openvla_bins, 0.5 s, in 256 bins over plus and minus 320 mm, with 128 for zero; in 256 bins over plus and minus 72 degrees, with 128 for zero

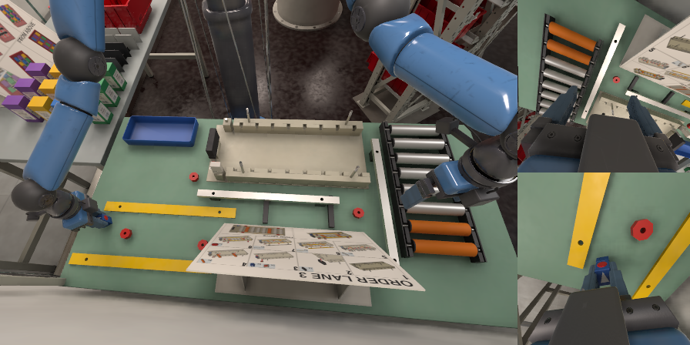R -494 148 737, 6 43 90, 43 80 -41, 23. L 356 50 484, 6 43 90, -99 15 0, 94. Base. Camera 730, -6 -43 -90

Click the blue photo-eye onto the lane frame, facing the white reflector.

129 117 112 128 130 131 35 128 128 128 128 128 128 255 128 128 128
